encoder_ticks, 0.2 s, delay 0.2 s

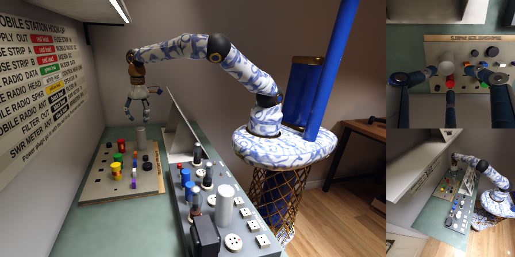R joints -1 52 -54 69 41 77 -95, 567 -257 190, 1 0 -100, 70 71 0, 56, tips 0 -36 146, 31 18 146, -31 18 146. Torso joints 577. Base. Camera 756 566 497, -45 -80 -40, -88 48 3
2037,2643,1433,2838,2517,2923,964,56,0,-36,146,31,18,146,-31,18,146,577,0,0,2048

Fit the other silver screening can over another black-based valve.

2060,2674,1455,2842,2529,2879,948,56,0,-35,146,31,18,146,-31,18,146,577,0,0,2048
